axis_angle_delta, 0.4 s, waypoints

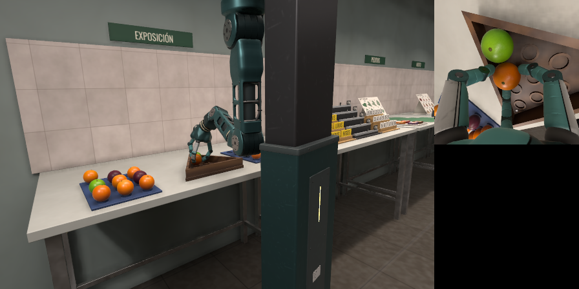R 436 -63 54, 29 10 -95, -96 -4 -29, 48, tips 0 -32 152, 28 16 152, -28 16 152. Base. Camera -437 603 323, 72 -66 -19, -68 -73 -4

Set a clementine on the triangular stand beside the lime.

position: 0.0 0.0 -0.2; rotation: 0.01 -1.00 0.00 0.1; gripper: 5.1; thumb: 0.0 -0.2 0.0; index: 0.1 0.0 0.0; middle: -0.1 0.0 0.0
base: 0.0 0.0 0.0
